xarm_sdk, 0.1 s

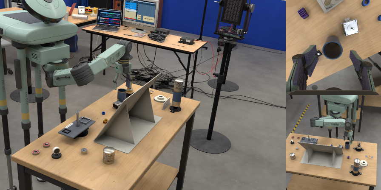R 507 253 975, 0 0 -100, -35 -94 0, 76. Base. Camera 1653 -1153 1752, -52 74 -41, 79 60 8
arm.set_servo_cartesian([507.0, 252.7, 974.8, 180.0, 0.0, -20.4])
arm.set_gripper_position(540)
base.move(0.0, 0.0, 0.0)

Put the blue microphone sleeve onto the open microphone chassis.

arm.set_servo_cartesian([509.9, 253.9, 974.8, 180.0, 0.0, -23.9])
base.move(-0.2, 0.1, 0.0)
